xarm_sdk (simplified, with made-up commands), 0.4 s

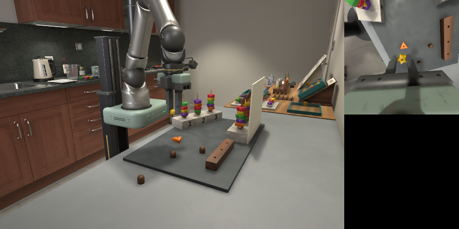R 423 -277 124, 0 0 -100, 96 -28 0, 27. Base. Camera 761 -892 314, -47 84 -28, 87 49 -2
arm.set_servo_cartesian([422.7, -277.2, 124.4, 179.8, 0.0, 73.6])
arm.set_gripper_position(206)
base.move(0.0, 0.0, 0.0)

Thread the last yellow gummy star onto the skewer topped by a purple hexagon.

arm.set_servo_cartesian([419.9, -183.8, 163.2, 180.1, 0.2, 70.3])
arm.set_gripper_position(193)
